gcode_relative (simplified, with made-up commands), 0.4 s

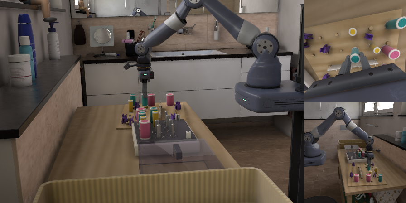R 570 -211 879, 0 0 -100, 0 -100 0, 29. Base. Camera 703 1532 1256, -9 -97 -23, -99 10 -3

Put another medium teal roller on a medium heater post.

G91 G1 X-0.8 Y61.2 Z61.7 A0.0 B0.0 C0.0 S23.2
